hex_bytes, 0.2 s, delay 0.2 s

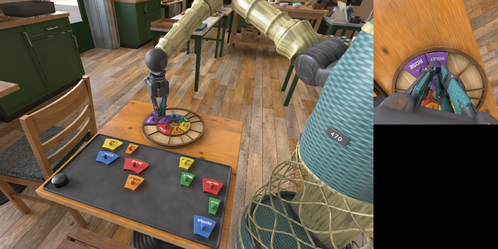R -109 493 747, 0 100 0, 88 0 48, 12. Base. Camera 1299, 2 61 80, 100 -3 0

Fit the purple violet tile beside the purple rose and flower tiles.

7F97F9859800800800FF9800800800
